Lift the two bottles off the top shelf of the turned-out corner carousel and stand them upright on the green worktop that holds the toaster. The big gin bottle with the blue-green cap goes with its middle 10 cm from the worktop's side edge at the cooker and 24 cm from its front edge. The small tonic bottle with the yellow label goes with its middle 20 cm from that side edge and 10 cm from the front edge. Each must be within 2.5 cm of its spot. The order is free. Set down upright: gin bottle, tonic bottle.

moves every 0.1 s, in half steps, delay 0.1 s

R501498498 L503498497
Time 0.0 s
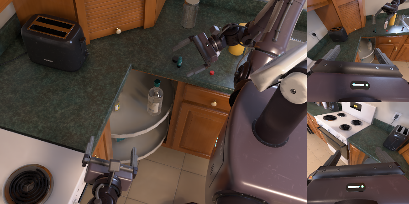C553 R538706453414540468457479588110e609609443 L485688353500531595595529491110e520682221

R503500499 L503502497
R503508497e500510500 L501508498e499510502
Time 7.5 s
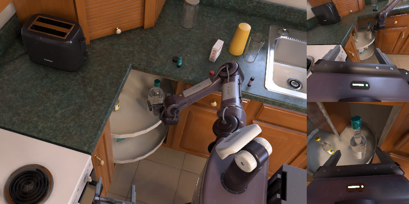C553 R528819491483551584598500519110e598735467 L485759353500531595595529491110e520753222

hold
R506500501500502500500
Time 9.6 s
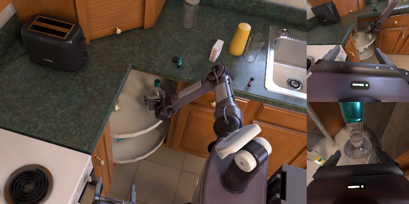C553 R524837513487548587599500515110e589740467 L485759353500531595595529491110e520753221

R499510517
hold
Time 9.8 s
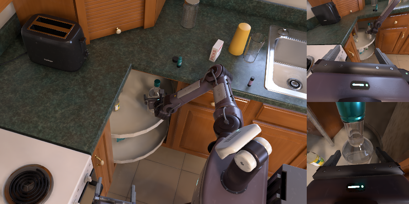C553 R524839516487548587599500515110e587741467 L485759353500531595595529491110e520753221

hold
R501496498500500500460
R501496498500500500460
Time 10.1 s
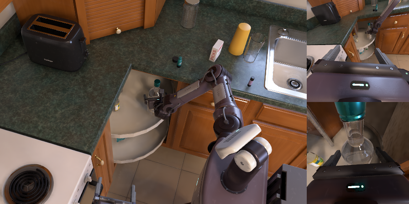C553 R524839516487548587599500516110e587741467 L485759353500531595595529491110e520753221

R501496498500500500460
R501498498
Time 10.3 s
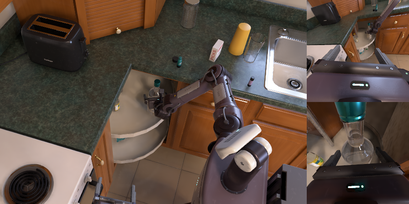C553 R524839516487548587599500516110e587741467 L485759353500531595595529491110e520753221

R501498498500500500460
R501498498500500500460
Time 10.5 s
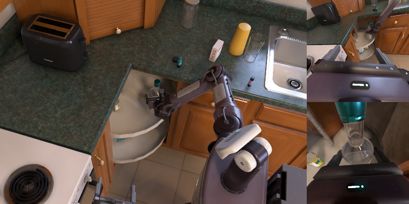C553 R524839516487548587599500516088e587741467 L485759353500531595595529491110e520753221

R501498498500500500490
R501498498500500500490
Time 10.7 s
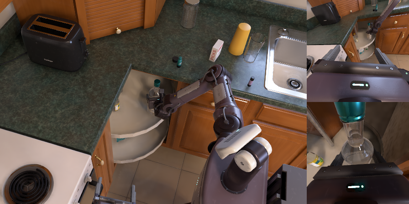C553 R524839516487548587599500515080e587741467 L485759353500531595595529491110e520753221

R501498498500500500490
R501492498
R501484498
R503474499
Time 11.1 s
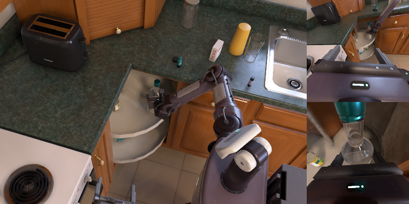C553 R524839516486548586599500516080e587741467 L485759354500531595595529491110e520753221

R502464501
R502464496
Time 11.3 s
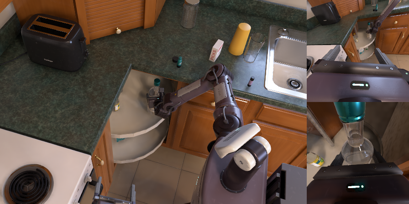C553 R524837517487549586599499516080e588740467 L485759354500531595595529491110e521753221

hold
hold
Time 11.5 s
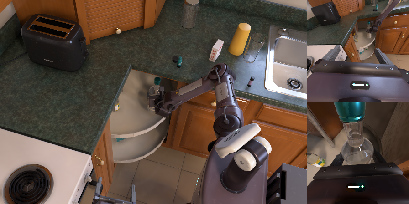C553 R524834516487549586599499516080e590739467 L485759354500531595595529491110e521753221

hold
R488490482502498501500
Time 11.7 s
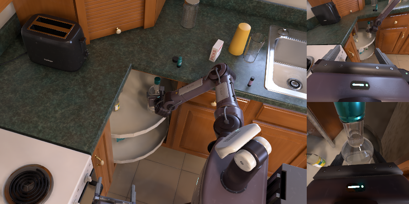C553 R524834516487549586599500515080e590739467 L485759354500531595595529491110e521753221

R474486465501494503500
R455478443501488503500
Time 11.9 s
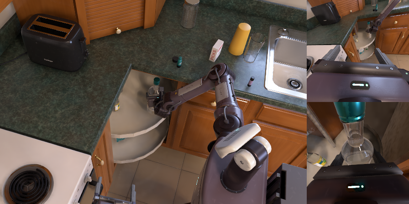C553 R522834514485549586599500517080e590739467 L485759354500531595595529491110e521753221

R446466429502482501500
R440450422502478501500e495488502
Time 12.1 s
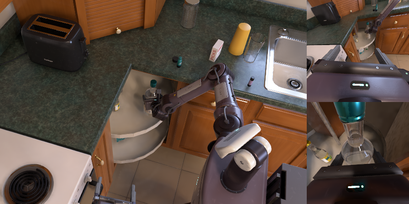C553 R517832508481548585598500522080e589739467 L485759354500531595595529491110e521753221

R447432427502476501500e510480502
R458414436502474501500
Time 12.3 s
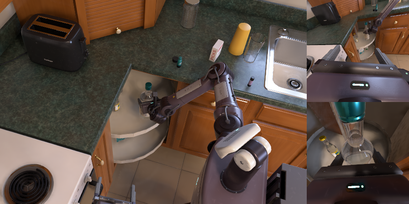C553 R510827499473548583595500531080e589738468 L485759354500531595595529491110e521752221

R469402445502474501500
R478392456501474503500
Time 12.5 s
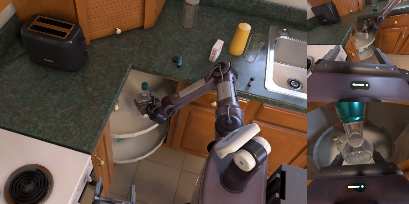C553 R506817493465549580592499540080e592736468 L485759354500531595595529491110e521753221

R483388464501472503500
R486386468502472501500
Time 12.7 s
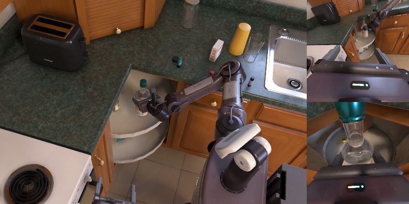C553 R504806489457549576587500549080e600733466 L485759354500531595595529491110e521753221

R485384465501474503500e562502479
R485384465501474503500e550510480
